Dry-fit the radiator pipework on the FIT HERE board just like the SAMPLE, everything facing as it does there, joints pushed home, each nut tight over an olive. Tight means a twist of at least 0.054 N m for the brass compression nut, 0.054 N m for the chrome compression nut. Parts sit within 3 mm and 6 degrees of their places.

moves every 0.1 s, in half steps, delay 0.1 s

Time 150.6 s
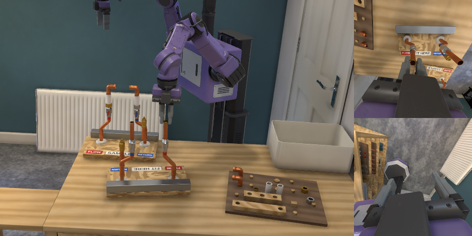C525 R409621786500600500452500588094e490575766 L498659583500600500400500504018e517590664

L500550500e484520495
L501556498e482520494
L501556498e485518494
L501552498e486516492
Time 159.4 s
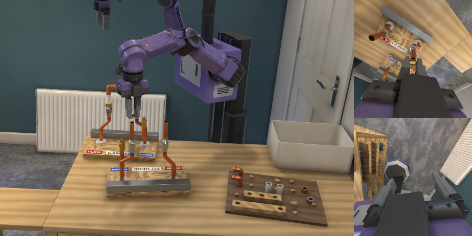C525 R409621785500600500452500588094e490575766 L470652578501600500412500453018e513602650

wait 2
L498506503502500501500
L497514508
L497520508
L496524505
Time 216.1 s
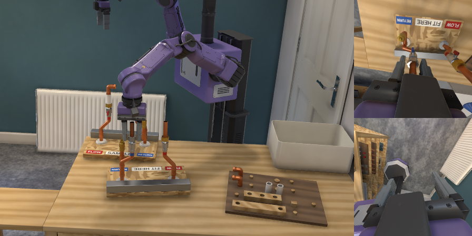C525 R409621786500600500452500588094e490576766 L469674579500600500597500524038e509606652

L498500499500346500500e490510507
L500498497500346500500
L501500498500346500500
L501500498500346500500e490510507
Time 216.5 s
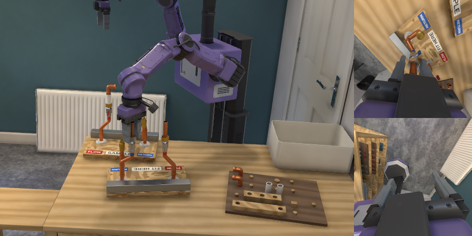C525 R409621786500600500452500588094e490575766 L469674579500600500554500584038e508607652

L500500500500346500500
L501500498500346500500
L500500500500346500500e494510505
L501500498500346500500
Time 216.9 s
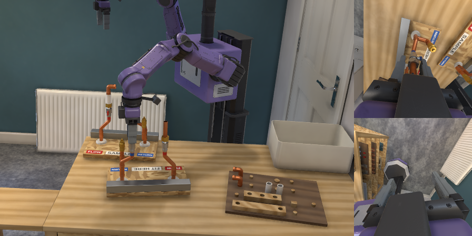C525 R409621786500600500452500588094e490575766 L469674579500600500470500595038e507608653

L500500500500346500500
L501500498500346500500e495508504
L502500501500346500500
L502500501500346500500
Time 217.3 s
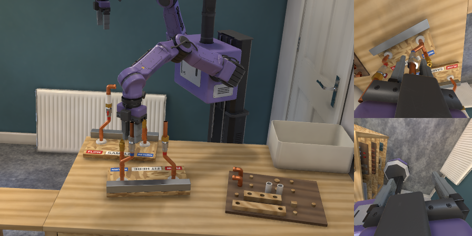C525 R409621786500600500452500588094e490576766 L469674579500600500408500538038e506609654

L502500501500346500500e495506504
L500500500500346500500
L500500500500346500500
L500500500500346500500e495508504
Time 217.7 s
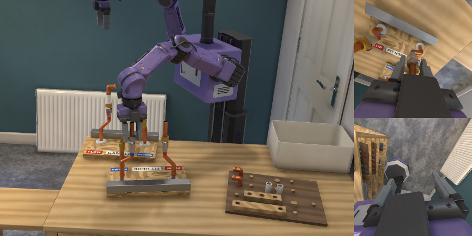C525 R409621786500600500452500588094e490575766 L469674579501600500417501444038e505611654

L500500500500346500500
L500500500500346500500
L499498502500356500500e498504503
L500498500500398500500
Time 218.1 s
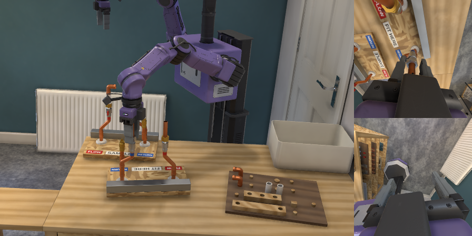C525 R409621786500600500452500588094e490575766 L469674579501600501478501402038e504611654

hold
L500500500
hold
hold
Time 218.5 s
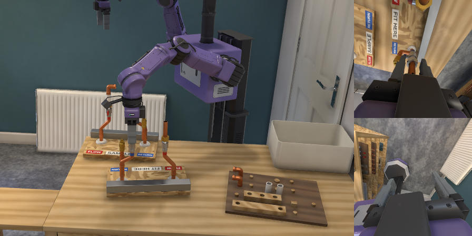C525 R409621786500600500452500588094e490575766 L469674579500600501512501401038e504612654

L500500500498500499462
hold
hold
hold
hold
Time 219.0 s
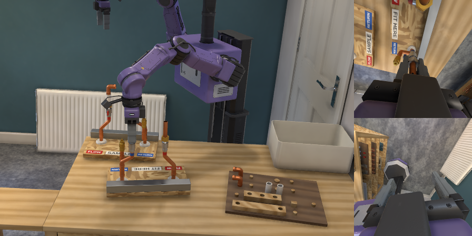C525 R409621786500600500452500588094e490575766 L469674579501600500512500401024e504612654

L500500500500530500500
L500500500500578500500
L500500500500622500500e503496500
L500500500500646500500
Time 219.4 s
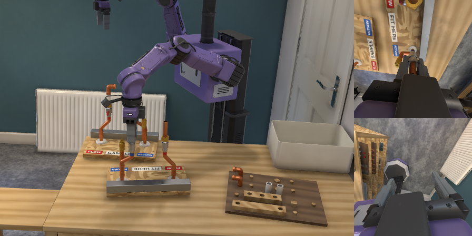C525 R409621786500600500452500588094e490575766 L469674579501600500489500401024e504611654

L500500500500654500500e502498501
L501500498500656500500
L501500498500656500500e500498500
L501500498500654500500
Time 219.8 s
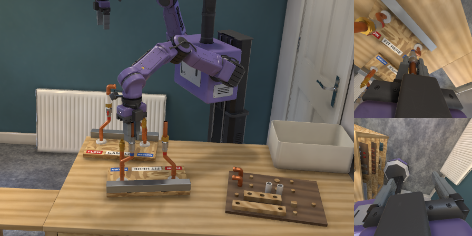C525 R409621786500600500452500588094e490576766 L469674579500600500417500444024e505611654

L501500498498654499500
L501500498498656499500e503494500
L501500498498656499500
L501500498500656500500
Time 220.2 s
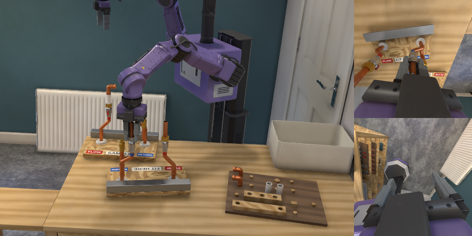C525 R409621786500600500452500588094e490575766 L469674579500600500407500538024e506609654

L501500498500656500500e504496498
L501500498499656502500
L500500497497636500500
L500500497497604500500
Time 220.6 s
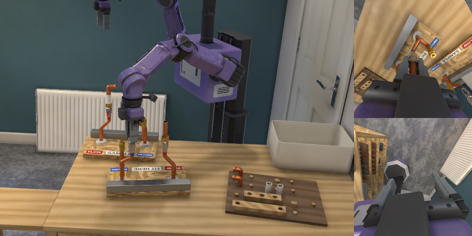C525 R409621786500600500452500588094e490575766 L469674579499600501469499595024e507608653

L500500497498574499500
L500500497498558499500
L500500497497552500500e499500502
L500500497499552502500
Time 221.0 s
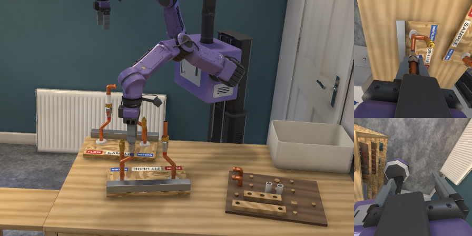C525 R409621786500600500452500588094e490575766 L469674579500600501508499600024e507608652

L500500497499572502500
L500500497499604502500e503496500
L500500497499632502500
L500500497499648502500
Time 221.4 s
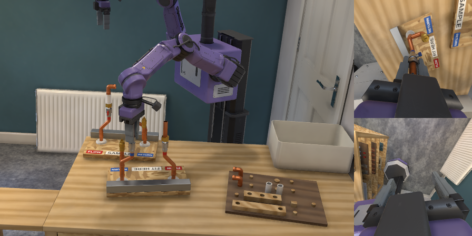C525 R409621786500600500452500588094e490576766 L469674579500600501547499588024e508607652

L498500499497654500500e505492496
L498500499497656500500
L498500499499656502500
L500500497499654502500e509492494
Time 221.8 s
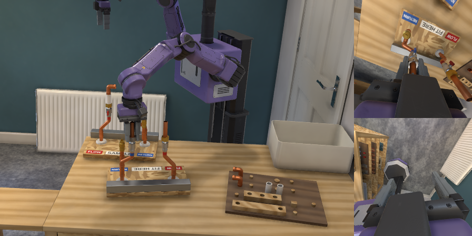C525 R409621786500600500452500588094e490575766 L469674579500600501598500521024e509606651

L498500499499624502500
L498500499499578502500
hold
hold
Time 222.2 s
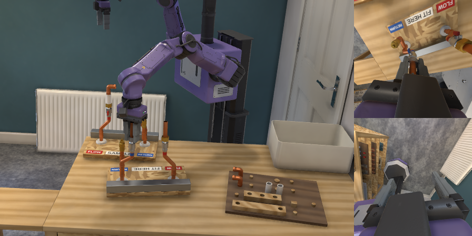C525 R409621786500600500452500588094e490576766 L469674579500600500591500458024e510605650

hold
hold
L498500499500500500514
hold
hold
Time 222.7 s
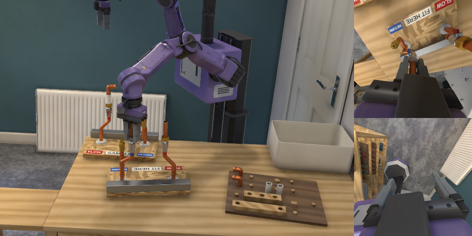C525 R409621786500600500452500588094e490576766 L469674579500600500590500456029e510605650

hold
L502500501499488502500
L502500501500446500500
L500500500500400500500
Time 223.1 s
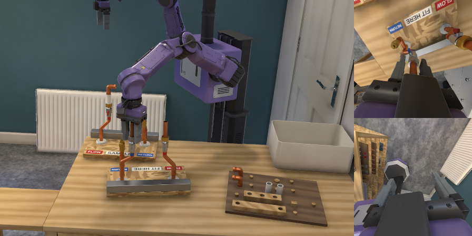C525 R409621786500600500452500588094e490576766 L469675579500600500590500457038e510605650

L500500500500364500500e490508507
L500500500500350500500
L500500500500346500500e486510512
L500498500500346500500
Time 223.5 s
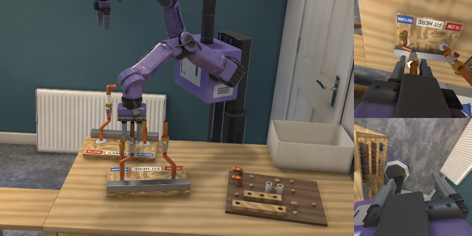C525 R409621786500600500452500588094e490575766 L469675579500600500598500519038e509606651

L500498500500346500500
L500500500500346500500e491510508
L500500500500346500500
L500500500500346500500
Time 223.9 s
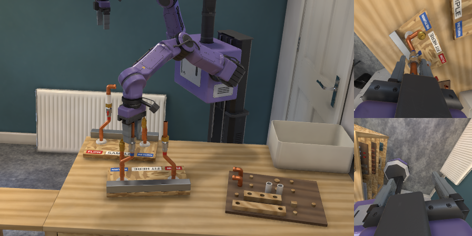C525 R409621786500600500452500588094e490575766 L469674579499600500548500587038e508607652

L500500500500346500500e491508506
L500500500500346500500
L500500500500346500500
L500500500500346500500e492510504
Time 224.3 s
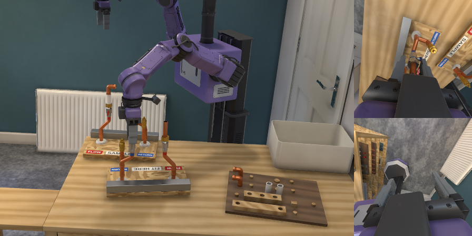C525 R409621786500600500452500588094e490575766 L469674579500600500454500589038e506609654

L500500500500346500500
L502500501500346500500
L500500500500346500500e495508504
L502500501500346500500
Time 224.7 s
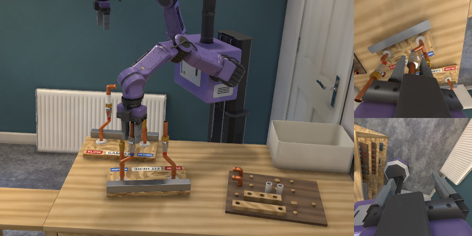C525 R409621786500600500452500588094e490575766 L469674579500600499405500533038e505610654

L500500500500346500500
L500500500500346500500e496508502
L500500500500346500500
L500500500500346500500
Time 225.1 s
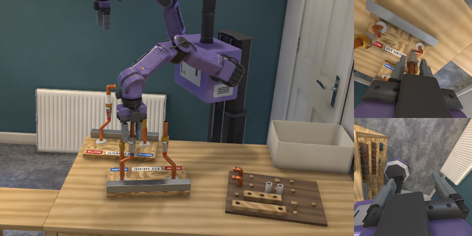C525 R409621786500600500452500588094e490575766 L469674579501600500414501448038e505611654

L500498500499346502500e496506502
L500498500499358502500
L500498500500400500500
L500500500500446500500
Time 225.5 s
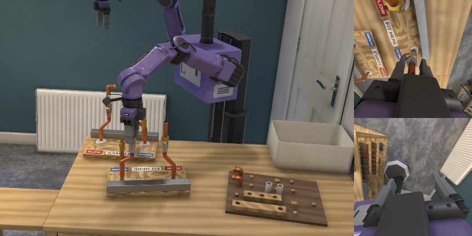C525 R409621786500600500452500588094e490576766 L469674579500600500492500400038e504612655

hold
hold
hold
L502500501500500500462
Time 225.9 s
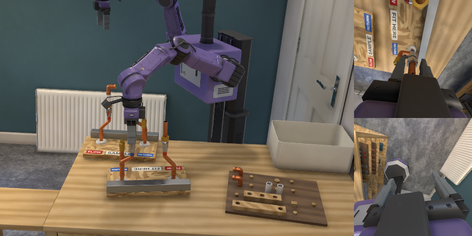C525 R409621786500600500452500588094e490576766 L469674579500600500507500400038e504612654

hold
hold
hold
hold
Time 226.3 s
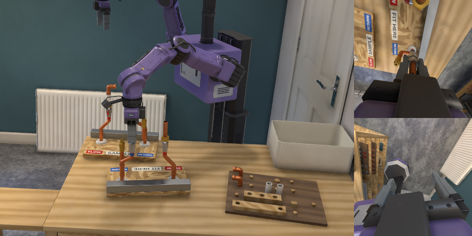C525 R409621786500600500452500588094e490576766 L469674579500600500507500400024e504612655

L500500500500530500500
L500500500500578500500
L500500500500622500500e500498500
L500500500500646500500
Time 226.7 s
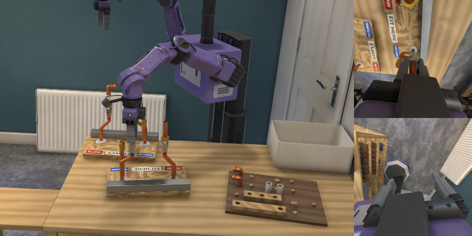C525 R409621786500600500452500588094e490576766 L469675579500600500484500401024e504611654

L501500498500652500500
L501500498498654499500e500498500
L501500498498654499500
L501500498498654499500
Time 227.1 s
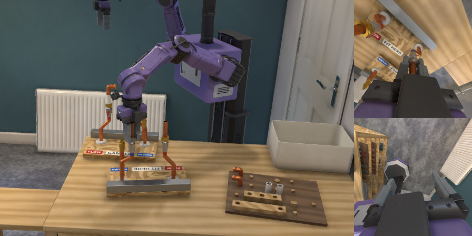C525 R409621786500600500452500588094e490575766 L469675579500600500415500447024e505611654

L501500498498654499500e503496500
L501500498500654500500
L501500498500634500500
L500500497498602499500e500498500
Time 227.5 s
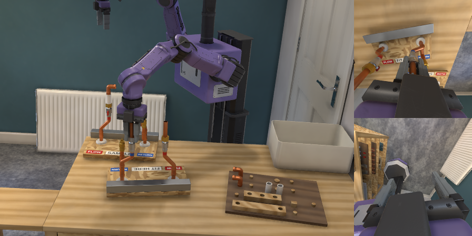C525 R409621786500600500452500588094e490576766 L469675579500600500405500531024e505610654

L500500497498572499500
L500500497497558500500
L500500497497552500500
L500500497497552500500
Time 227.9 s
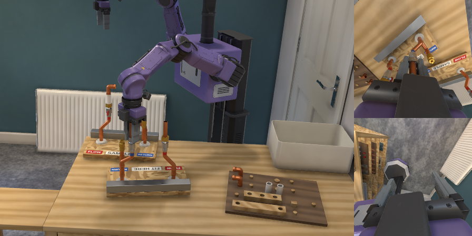C525 R409621786500600500452500588094e490575766 L469675579500600500427500569024e506609654

L500500497500570500500e500502500
L500500497500602500500
L500500497500632500500
L500500497499648502500
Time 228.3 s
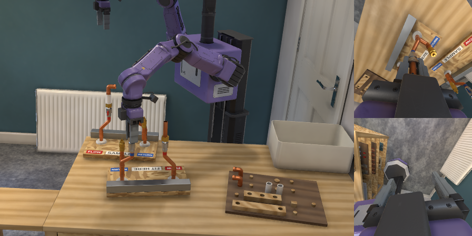C525 R409621786500600500452500588094e490575766 L469675579500600501464499593024e506609653

L500500497499652502500e506494499
L500500497499654502500
L498500499499654502500
L498500499497654500500
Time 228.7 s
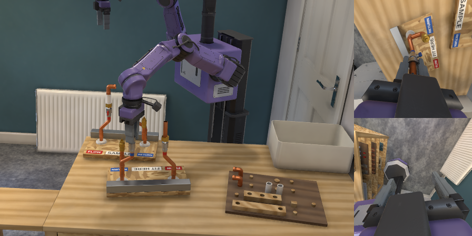C525 R409621786500600500452500588094e490575766 L469675579500600501556499583024e508608652

L498500499499654502500e510490497
L498500499499654502500
L498500499499654502500e507494498
L498500499499654502500
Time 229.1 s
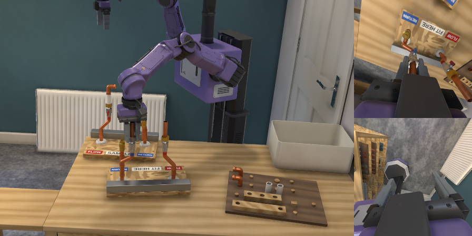C525 R409621786500600500452500588094e490575766 L469675579501600501599499510024e509606651

L500500500500624503500
L500498500500578503500
hold
hold
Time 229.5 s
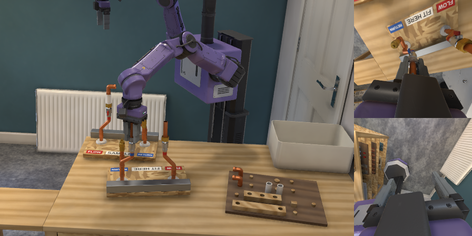C525 R409621786500600500452500588094e490576766 L469675579500600501590500457024e511605650

hold
hold
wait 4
L500498500500500500514
hold
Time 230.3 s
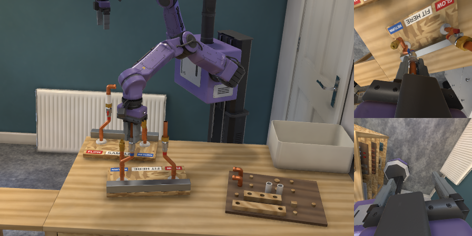C525 R409621786500600500452500588094e490576766 L469675579500600501590500456024e511605650

L500498500
hold
L500500500500488500500
L500500500500446500500e490506507
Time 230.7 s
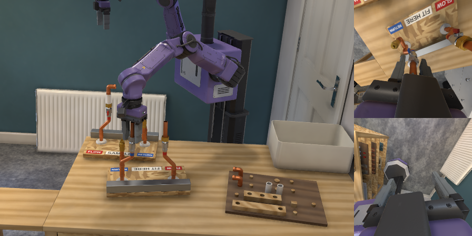C525 R409621786500600500452500588094e490576766 L469674579500600501590500456038e511605650

L500500500500400500500
L500500500500364500500
L499500502500350500500e487510510
L500500500500348500500
